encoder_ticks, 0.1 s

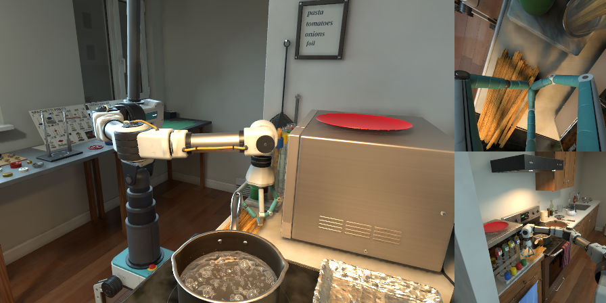R joints 98 36 -88 59 -91 94 -153, 695 -239 906, -1 -1 -100, 100 -8 -1, 3, tips 0 -9 163, 4 6 167, -5 6 166. Torso joints 277. Base. Camera 949 -994 1384, -41 86 -29, 90 44 2
3160,2458,1050,2718,1015,3120,309,3,0,-9,163,4,6,167,-5,6,166,277,0,0,2048

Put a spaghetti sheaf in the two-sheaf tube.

3168,2458,1045,2718,1020,3124,310,0,0,0,159,-6,-3,157,5,-4,158,278,0,0,2048
